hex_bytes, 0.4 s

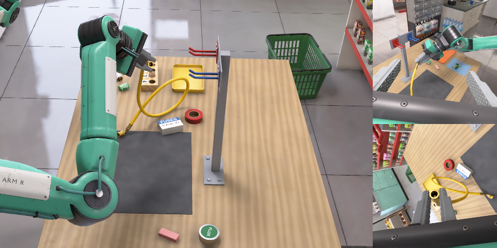R -74 738 1179, 50 69 53, -35 72 -60, 15. L -292 504 1362, 55 31 -77, -83 9 -55, 110. Camera 1062, 2 62 78, 100 -3 0

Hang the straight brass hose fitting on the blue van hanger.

7FB7BC7BD82A8007B5FF5800800800800800800000
